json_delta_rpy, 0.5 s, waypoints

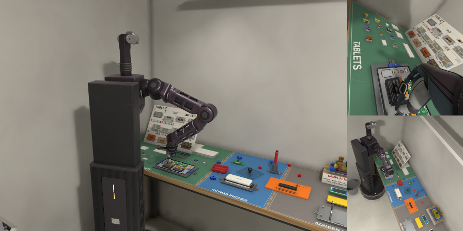R 140 -220 36, 0 0 -100, 95 31 0, 17, tips 14 18 91, 14 58 92, 5 38 53, -8 34 48, -18 34 44. Base. Camera -1352 -612 754, 94 23 -27, 24 -97 1

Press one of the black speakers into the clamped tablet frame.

{"arm": {"position": {"x": -42.3, "y": -94.1, "z": -9.6}, "rotation": {"roll": -0.1, "pitch": -0.1, "yaw": -29.4}, "grip": 0.02, "thumb": {"thumb_x": 0.0, "thumb_y": 6.8, "thumb_z": -2.4}, "index": {"index_x": 1.2, "index_y": -7.2, "index_z": -2.7}, "middle": {"middle_x": 0.0, "middle_y": -0.5, "middle_z": 0.6}, "ring": {"ring_x": 0.0, "ring_y": 0.1, "ring_z": -0.3}, "little": {"little_x": 0.0, "little_y": 1.0, "little_z": -1.0}}, "base": {"forward": -0.1, "left": -0.1, "turn_left": 0.0}}
